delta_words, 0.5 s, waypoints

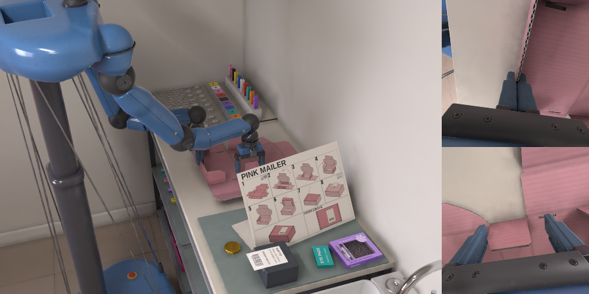R 95 1194 1683, 0 100 0, -95 0 -31, 94. L -116 1181 1730, 0 100 -2, 95 0 30, 6. Base. Camera 1238, -1 54 84, 100 2 0

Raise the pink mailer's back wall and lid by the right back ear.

R left 14 up 15 near 6 tipaway 0 L left 1 down 14 tipaway 1 tipleft 1 close 6 B500500500
